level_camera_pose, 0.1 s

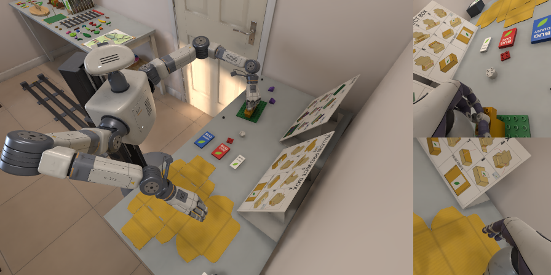R -81 800 311, 0 100 0, 97 0 -23, 96, tips 15 -12 123, 21 106 124, 4 106 125, -13 107 122, -28 104 102. L 216 858 903, 0 100 -3, -2 3 100, 4, tips 18 -33 106, 18 -59 108, 7 -45 63, -10 -42 56, -22 -42 51. Base. Camera 930, -2 78 63, 100 2 0
R480700328500600500597500477096t500500500i500500500m500500500r500500500l500500500 L554714476500600497498503600004t500500500i500500500m500500500r500500500l500500500 B500500500

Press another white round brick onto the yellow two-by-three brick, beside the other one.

L554715476501600497498503600000t501496498i501506498
